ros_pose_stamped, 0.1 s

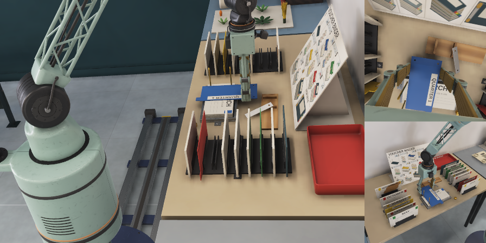R 402 -591 44, 0 0 -100, -100 -3 0, 104. Camera -1107 -678 942, 81 19 -56, 13 -98 -13
pose: {position: {x: 0.4023, y: -0.5909, z: 0.0443}, orientation: {x: -0.717, y: 0.697, z: 0.002, w: 0.000}}
gripper: {position: 0.1039}

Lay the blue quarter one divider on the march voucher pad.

pose: {position: {x: 0.4016, y: -0.5909, z: 0.0513}, orientation: {x: -0.720, y: 0.694, z: 0.002, w: 0.000}}
gripper: {position: 0.0921}
